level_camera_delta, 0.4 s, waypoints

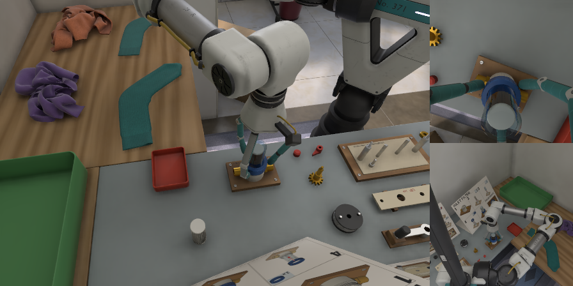R 87 534 352, 0 100 0, -100 0 -2, 61, tips 0 -36 199, 32 19 199, -32 19 199. Camera 593, -1 80 61, 100 1 0

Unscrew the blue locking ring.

R500500500500617500502t500499501i500500500m500500500
